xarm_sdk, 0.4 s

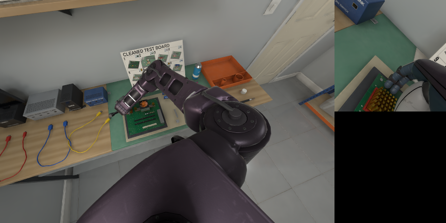R 546 -96 47, -1 0 -100, 92 -40 -1, 42, tips 13 11 104, 20 67 105, 6 66 106, -9 34 49, -18 34 45. Base. Head -42 62. Camera 99 -45 703, 35 -32 -88, -67 -74 0
arm.set_servo_cartesian([546.2, -96.1, 46.5, -179.7, 0.2, 66.4])
arm.set_gripper_position(444)
arm.move_thumb(12.7, 11.5, 104.3)
arm.move_index(20.3, 66.6, 105.1)
arm.move_middle(6.1, 65.8, 105.6)
arm.move_ring(-8.5, 33.9, 49.0)
arm.move_little(-18.5, 33.7, 44.7)
base.move(0.0, 0.0, 0.0)
head.move(-41.9, 61.7)

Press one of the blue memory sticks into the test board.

arm.set_servo_cartesian([546.4, -96.6, 58.3, -179.7, 0.2, 66.4])
arm.set_gripper_position(422)
arm.move_thumb(12.7, 12.4, 104.3)
arm.move_index(20.2, 65.1, 105.0)
arm.move_middle(5.1, 65.9, 105.5)
arm.move_ring(-8.6, 33.5, 52.5)
arm.move_little(-17.5, 32.4, 49.4)
base.move(0.1, 0.0, 0.0)
